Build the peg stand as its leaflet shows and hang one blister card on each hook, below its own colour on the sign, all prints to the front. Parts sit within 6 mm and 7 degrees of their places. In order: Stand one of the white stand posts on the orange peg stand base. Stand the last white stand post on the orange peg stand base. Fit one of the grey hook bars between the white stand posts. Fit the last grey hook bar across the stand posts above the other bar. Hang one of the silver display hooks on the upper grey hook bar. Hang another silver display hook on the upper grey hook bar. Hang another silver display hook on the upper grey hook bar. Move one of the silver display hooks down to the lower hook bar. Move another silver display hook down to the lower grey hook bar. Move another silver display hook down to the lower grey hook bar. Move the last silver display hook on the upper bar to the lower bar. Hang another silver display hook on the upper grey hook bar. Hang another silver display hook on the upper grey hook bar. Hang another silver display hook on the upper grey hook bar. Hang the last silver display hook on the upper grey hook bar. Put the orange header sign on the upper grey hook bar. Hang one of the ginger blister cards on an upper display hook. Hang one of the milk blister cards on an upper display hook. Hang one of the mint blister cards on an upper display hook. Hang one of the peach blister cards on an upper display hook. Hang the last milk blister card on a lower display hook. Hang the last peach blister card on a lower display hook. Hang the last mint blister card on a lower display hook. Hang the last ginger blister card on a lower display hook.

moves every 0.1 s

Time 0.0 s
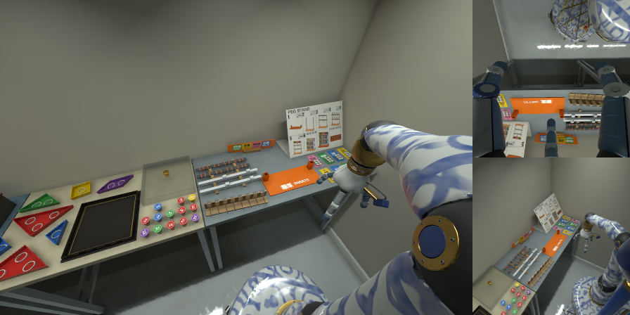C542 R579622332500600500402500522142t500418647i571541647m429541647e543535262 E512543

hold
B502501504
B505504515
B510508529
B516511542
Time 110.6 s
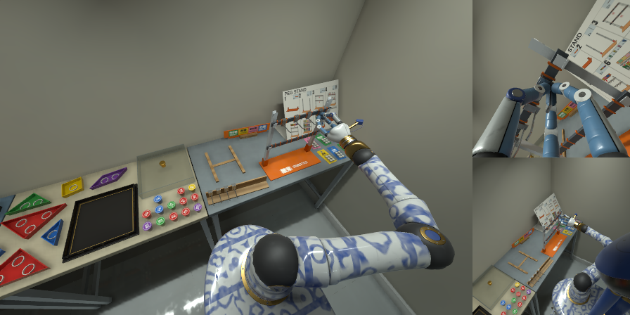C548 R597617418464489593495599509003t500490647i508504647m492504647e604610281 E478548

Rt500505500i499499499m501499499
Rt500502498i495497497m505497497
Rt500505496i491495494m509495494
Rt500506495i488494493m511494493
Ri490494494
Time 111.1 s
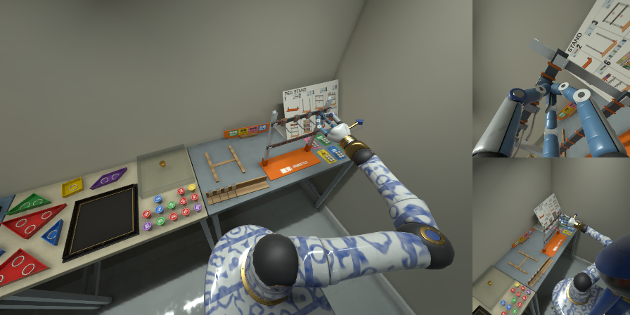C548 R597617418464489593495599509000t500492646i507504646m494504646e604610281 E478548

hold
Rm510495495
R500499500
R500493500
R500486500
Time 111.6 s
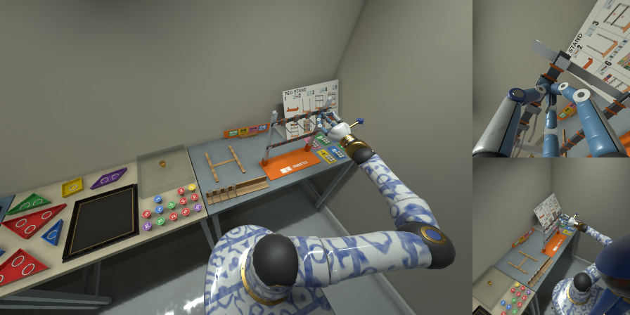C548 R597615418464489593495599509000t500491646i507503646m494504647e604609281 E478548

R500482499
R500483497
R504490489
R508500482e501502484
R507520485499500500500
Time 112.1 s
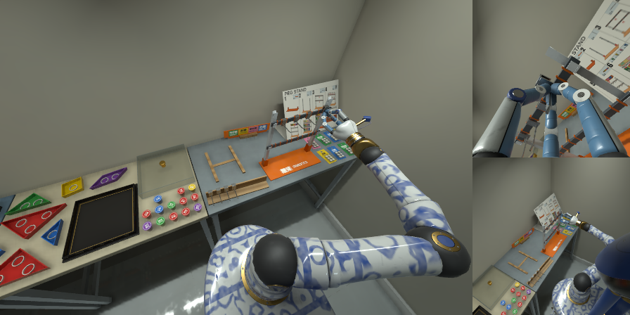C548 R599611413464490593495599509000t500491646i507503646m494504647e604605277 E478548

R504538493497500500500
R501548498496500500500
R501550500497500500500
R500546502497500500500
R498541506497500500500
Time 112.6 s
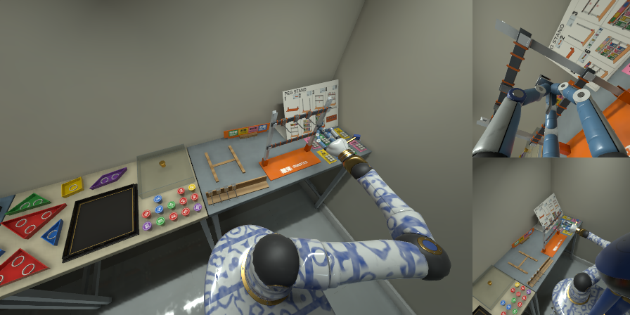C548 R599634412464494593495600504000t500491646i507503646m494504647e605616277 E478548

R496530508
R497519509
R498510506
Ri490496495m509494494
hold
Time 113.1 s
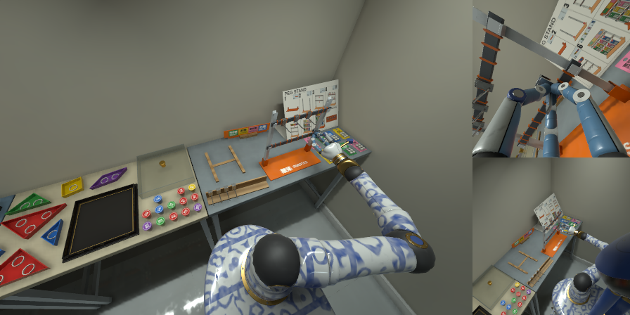C548 R598644416464496593495600503000t500491646i506504646m494503646e604622281 E478548

hold
hold
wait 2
R497503505498500499500
R495506510497499498500
R495509508
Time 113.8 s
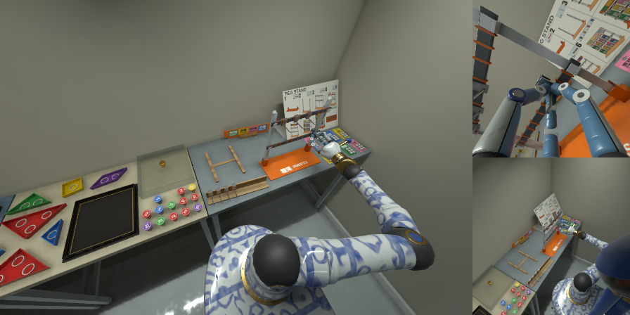C548 R597645418464498593496600500000t500491646i506504647m494503646e604621284 E478548

R498510503499500500500
R500509500
R500509500
R500510499i491494494
R501510498
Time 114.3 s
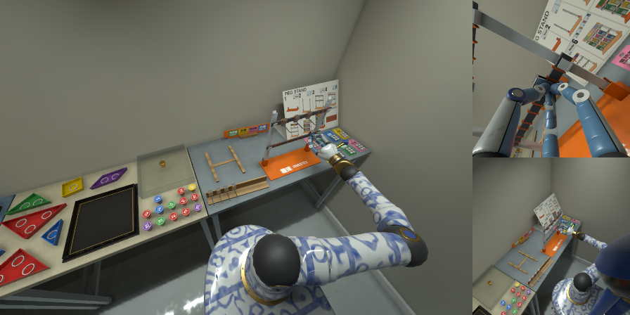C548 R597650419464499593496600500000t500489647i505503646m494502646e604624285 E478548

R501508499i493495495m508497495
Rt500512495i493496496m508497496
Ri493497496
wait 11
Rt500510496i494498497m506498497
Rt500504499i498499499m502499499
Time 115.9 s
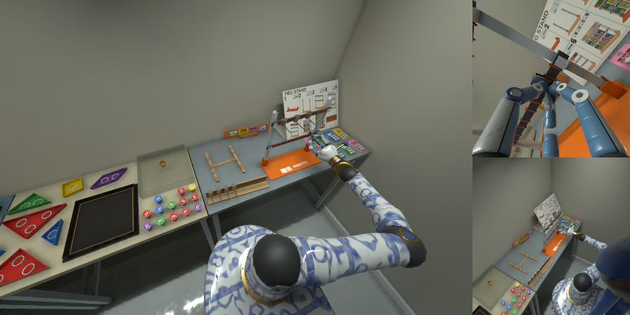C548 R597651418464498593496600500001t500485649i504501645m495500646e604624285 E478548

Rt500499500i501500500m499500500
Ri501501500m499501500
Rt500500499i502502500m499502500
Rt500500499m499502500
Rt500498498i506504500m495504500
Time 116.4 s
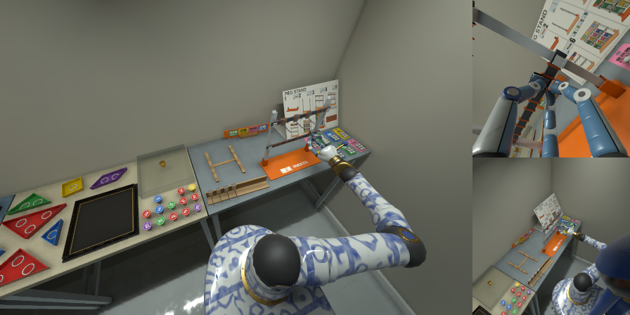C548 R597651418464499593496600499008t500480649i507503646m492502646e604624285 E478548

Rt500496497i508506500m491507500
Rt500498497i508506501
Rm494505501
Rt500502500
Rt500504500
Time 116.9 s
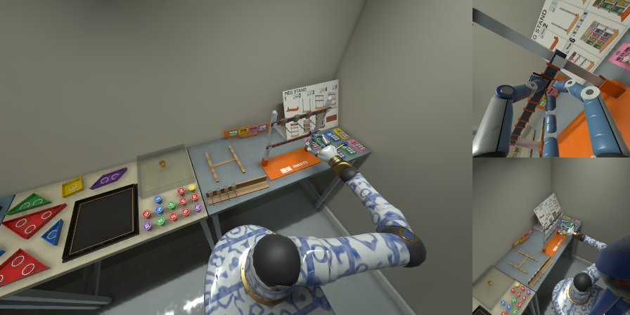C548 R597652418464499593496600499023t500477646i515509646m484508647e604624285 E478548

hold
Rm500501500
hold
Rt500501500i498499500m503499500
R499498500i496498500m505497500
R499495500
R499493500i496498500m505497500
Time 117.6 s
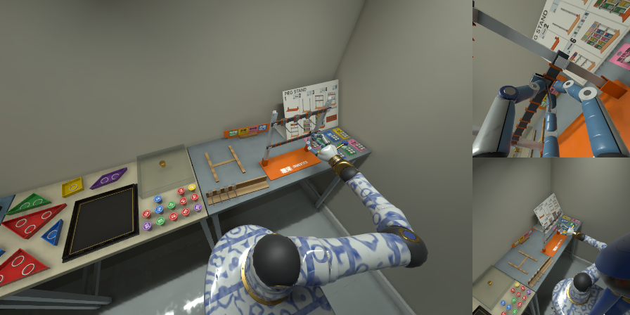C548 R597651418464499593496600499017t500480647i513507647m487507647e604624284 E478548

R499494500i496498500m505497500
R499496500t500499500i496498500m505497500
Ri496497500m505497500
Ri496497500m505497500
Ri495497500
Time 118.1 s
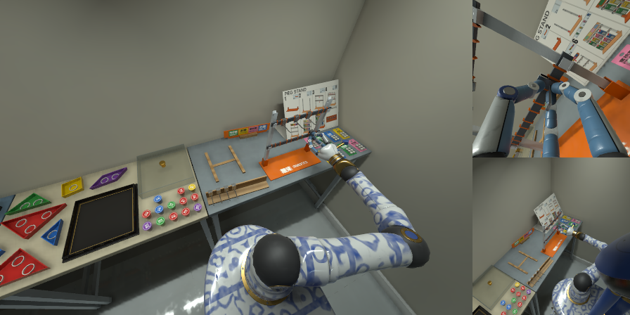C548 R596649418464499593496600499008t500480647i508504647m494503648e604623284 E478548

Rt500502499i498499499m503499498
Rt500505498i495497496m506497496
Rt500508497i491495494m510495493
Rt500507497i493496494m508495494
Rm507495494
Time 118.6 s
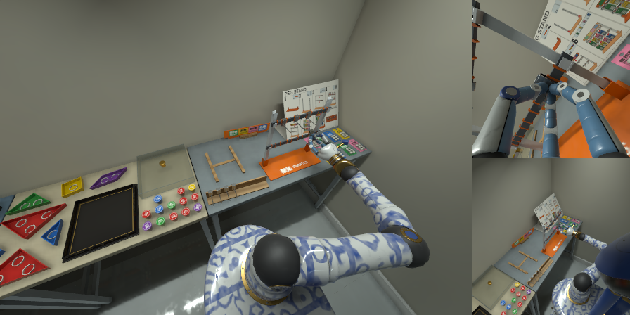C548 R596649418464499593496600499000t500485645i506502645m497500645e604623284 E478548

Rm507496495
Ri493497496
R500501500501500500500t500502499i494498497m506498497
R500502500503500501500t500501500i495498498m505499498
R500502500504500502500e498517497
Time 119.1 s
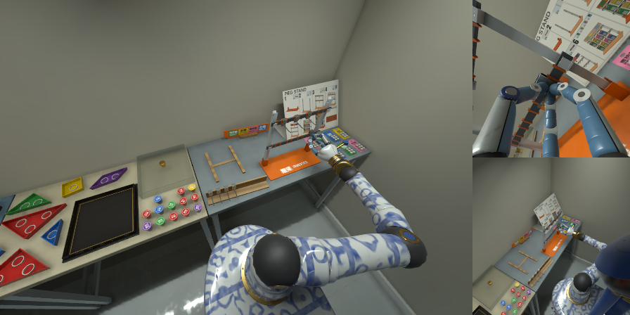C548 R596649418464496593495600502000t500485645i506502645m497500645e604625284 E478548

R500502500504500502500
R500502500504500502500i494498498
R500503500505500502500m506498497
R500503500505500502500
R500503501504500502500
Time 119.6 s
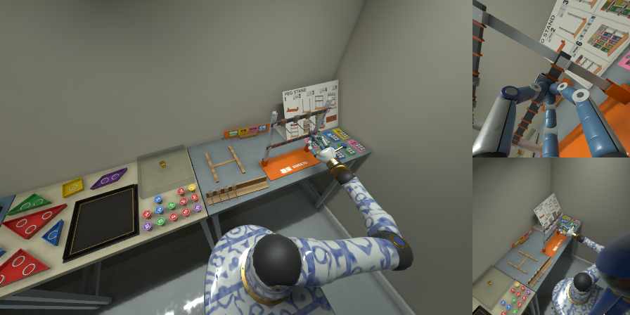C548 R596651418464488593492599510001t500485645i506502646m497500645e603633284 E478548

R500503501504500501500t500502499
R500504500503500501500
R500505500502500501500
R500506500502500501500
R500504500502500501500
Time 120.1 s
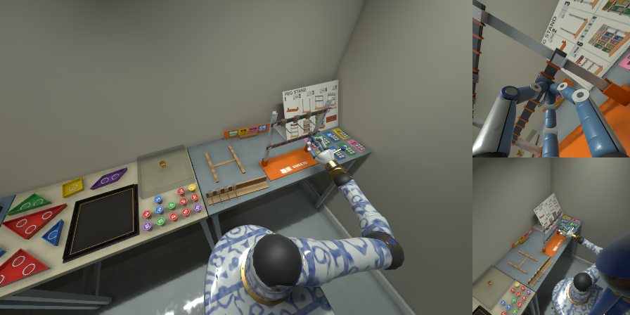C548 R596654418464483592490598515001t500485645i506502646m497500645e602639285 E478548

hold
R500500500
hold
hold
hold
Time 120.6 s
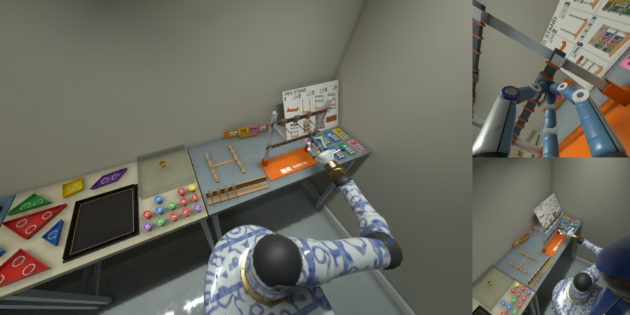C548 R596654418464482592490598515001t500485645i506502646m497500645e601639286 E478548

Rt500501500i497499499m503499499
Rt500499500i501500500m499500500
hold
Rt500498500i502501500m498501500
Rt500498500i503502500m497501500
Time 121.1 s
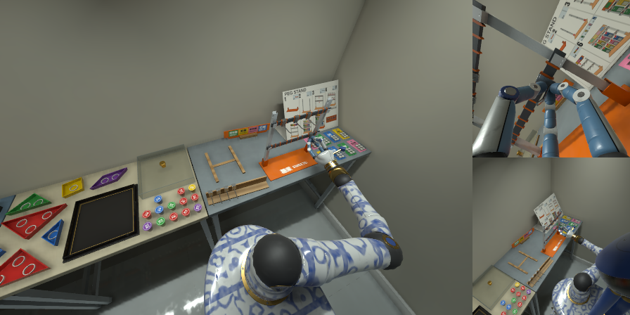C548 R596654418464482592490598515003t500483645i507503646m495500645e601639286 E478548

Rt500496500i504502500m496502500
Rt500495500i509506500m491506500
Rt500497501m490508501
Rt500499501
Rt500502501
